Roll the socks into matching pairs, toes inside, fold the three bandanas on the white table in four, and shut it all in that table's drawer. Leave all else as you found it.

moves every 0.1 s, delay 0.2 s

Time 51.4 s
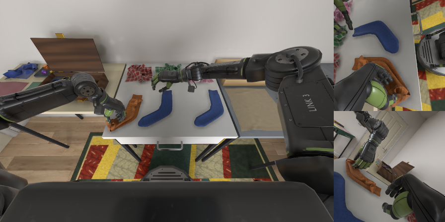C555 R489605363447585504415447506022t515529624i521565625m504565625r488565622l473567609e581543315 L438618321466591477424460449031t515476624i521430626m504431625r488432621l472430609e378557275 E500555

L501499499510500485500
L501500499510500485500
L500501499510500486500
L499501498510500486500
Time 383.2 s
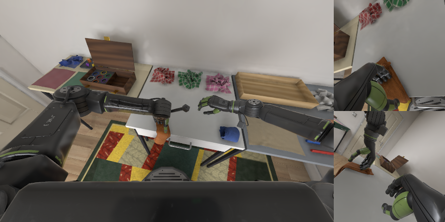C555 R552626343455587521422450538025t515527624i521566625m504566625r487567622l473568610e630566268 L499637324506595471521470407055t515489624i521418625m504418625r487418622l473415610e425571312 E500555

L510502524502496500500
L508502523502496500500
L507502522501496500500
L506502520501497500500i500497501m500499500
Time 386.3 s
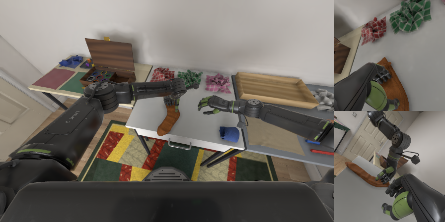C555 R551626342455587521422450538025t515527624i521566625m504566625r487567622l473568610e629566268 L513637357508597478532476408054t515488624i521418625m504419625r487419622l472416610e447570315 E500555

L495492483504512501500t500499500i500502500m500504500r500499500l500499499e486489502
L494494477504514501500t500494499i500504500m500502500r500502500l500502500
L493495471505515500500t500502500i500501500m500502500r500498500l500498500
L492496466505516500500
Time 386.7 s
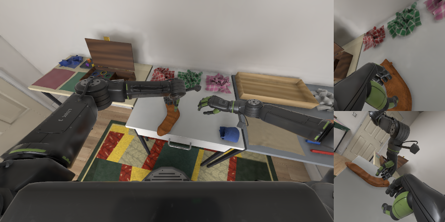C555 R551626342455587521422450538025t515527624i521566625m504566625r487567622l473568610e629566268 L512631352504599483520483403044t515481624i521422625m504422625r487424622l473422609e441566316 E500555

L491499466505517500500
L490501468505517500500
L489503471505516499500e480496496
L489505473505515499500
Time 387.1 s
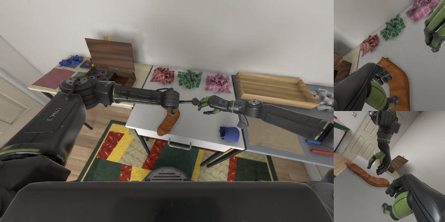C555 R551626342455587521422450538025t515527624i521566625m504566625r487567622l473568610e629566268 L509629339500600491496491400044t515482624i521423625m504423625r487423622l473421609e432564315 E500555

L489505476504513499500
L489506479504511499500
L490507482504510499500
L492507485503508499500
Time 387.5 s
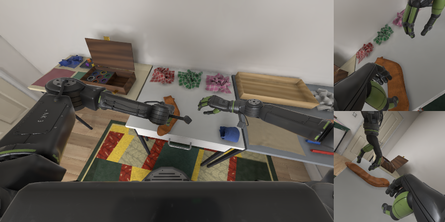C555 R551626342455587521422450538025t515527624i521566625m504566625r487567622l473568610e629566268 L505630328500600499474499403044t515483624i521423625m504423625r487422622l473421609e423564312 E500555

L495504491501505499500
hold
L499501499
hold
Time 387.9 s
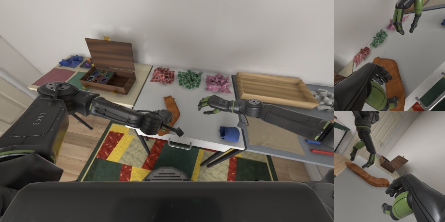C555 R552626342455587521422450538025t515527624i521566625m504566625r487567622l473568610e630566268 L502632322502600503463503407044t515483624i521423625m504423625r487422622l473421609e418566310 E500555

L499501498501500500500t500504500i500496500m500496500r500496500l500496500
L494503492502502500500
L490505485504504499500
L487508483507506498500e485505492
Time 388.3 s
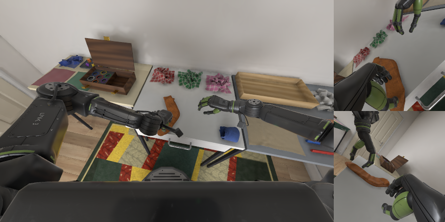C555 R551626342455587521422450538025t515527624i521566625m504566625r487567622l473568610e629566268 L502632322502600504462504407048t515484624i521421625m504422625r487421622l472418609e417566310 E500555

L487511485509506496500
L489514488511505494500
L491517491513505493500
L494517494513503493500
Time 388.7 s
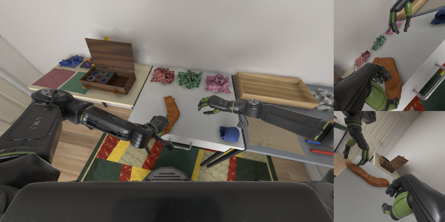C555 R551626342455587521422450538025t515527624i521566625m504566625r487567622l473568610e629566268 L497636316507599514455516412052t515487624i521420625m504419625r487419622l472417609e412569306 E500555

L497516497513501493500
L498513498514500492500e496520487
L499511498513500493500
L499507499508500495500
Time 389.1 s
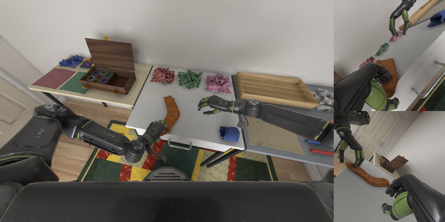C555 R552626343455587521422450538025t515527624i521566625m504566625r487567622l473568610e630566268 L496642315517593532455537419052t515487624i521420625m504419625r487419622l472417609e406580299 E500555

hold
Lm500500501
Li500500501
Lt500493501i500506501m500505501r500506500l500506500
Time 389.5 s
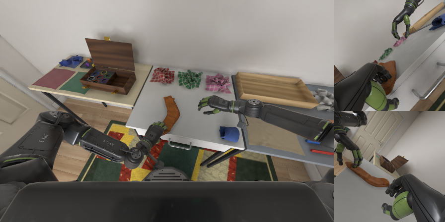C555 R552626343455587521422450538025t515527624i521566625m504566625r487567622l473568610e630566268 L496644315523588542457547423053t515487624i521419625m504419625r487419622l472417609e406585296 E500555

L500501500t500488500i500512500m500512500r500512500l500512500
Li500512500m500512500r500512500l500512500
L500502501t500498499i500503499m500503499r500505500l500504500
L500503501500500500500t501493499i500505499m500504499r500503500l500503500
L500503501501500499500t500501500i500503499m500502499r500503500l500503500
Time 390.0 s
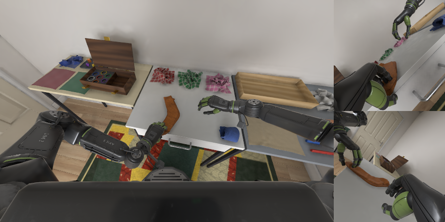C555 R552626343455587521422450538025t515527624i521566625m504566625r487567622l473568610e629566268 L496643315523588542458548423035t515476624i521427626m504425626r487430622l472428609e406585296 E500555

L500502501501500499500t500494499i500506499m500504499
L500502502t501490498i500509499m500505500r500503500
L501501502t500500501i500503501r500499500l500499500
L501501502499500501500i500502501
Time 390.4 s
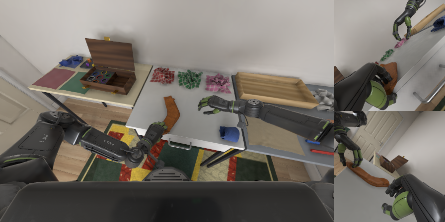C555 R552626343455587521422450538025t515527624i521566625m504566625r487567622l473568610e630566268 L497643316524587544458550424030t515473623i521430625m504428625r487433622l472431609e406585296 E500555

L500501502498500502500t500499500i500502499m500501500r500502500l500502500
L500500502495500503500t500502501i500501500m500502501r500499500l500499500
L500500501493500503500t500502500
L500501500495500503500
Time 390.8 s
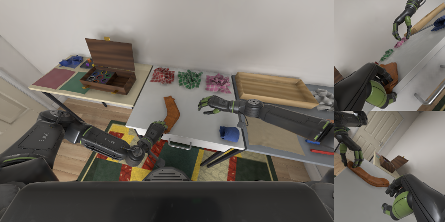C555 R552626343455587521422450538025t515527624i521566625m504566625r487567622l473568610e630566268 L497642317523588542457548423024t516471624i521433625m504431625r487433622l472431609e406584296 E500555

L499502499i500499500
hold
hold
L499501499493500503500t500499500i500501500r500505500l500504500
